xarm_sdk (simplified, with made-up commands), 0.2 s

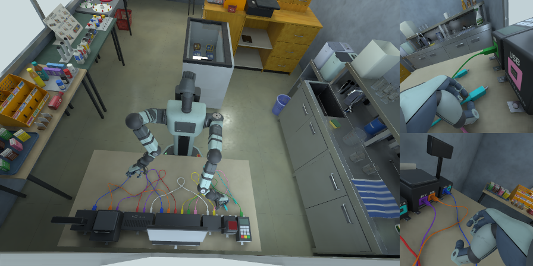R 459 -305 135, 42 0 -91, 0 -100 0, 22, tips 14 15 91, 13 63 92, 5 36 62, -8 34 56. L 573 325 -2, 39 21 -90, 48 -88 0, 7, tips 15 -26 91, 15 -54 91, 5 -36 62, -8 -34 55. Base. Camera 865 -2 1336, -55 9 -83, -2 99 12
right.set_servo_cartesian([459.1, -304.6, 134.7, 179.9, -24.5, 0.2])
right.set_gripper_position(228)
right.move_thumb(13.8, 15.5, 90.5)
right.move_index(13.5, 63.0, 91.6)
right.move_middle(5.4, 36.4, 62.1)
right.move_ring(-8.2, 33.6, 55.7)
left.set_servo_cartesian([572.9, 325.3, -2.1, 179.9, -26.4, 28.6])
left.set_gripper_position(72)
left.move_thumb(15.2, -25.6, 90.6)
left.move_index(14.6, -53.8, 91.5)
left.move_middle(5.3, -36.2, 62.4)
left.move_ring(-8.1, -33.9, 55.2)
base.move(0.0, 0.0, 0.0)

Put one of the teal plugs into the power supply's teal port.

right.set_servo_cartesian([459.3, -304.5, 134.8, 179.9, -24.5, 0.1])
right.set_gripper_position(229)
right.move_thumb(13.8, 15.3, 90.5)
right.move_index(13.5, 63.4, 91.6)
right.move_middle(5.4, 36.7, 61.9)
right.move_ring(-8.2, 34.1, 55.0)
left.set_servo_cartesian([572.4, 325.5, -4.6, 180.0, -26.2, 28.6])
left.set_gripper_position(29)
left.move_thumb(14.3, -27.6, 91.0)
left.move_index(14.6, -48.8, 91.5)
left.move_middle(5.2, -36.3, 62.7)
left.move_ring(-8.1, -33.1, 55.2)
base.move(0.0, -0.2, 0.0)
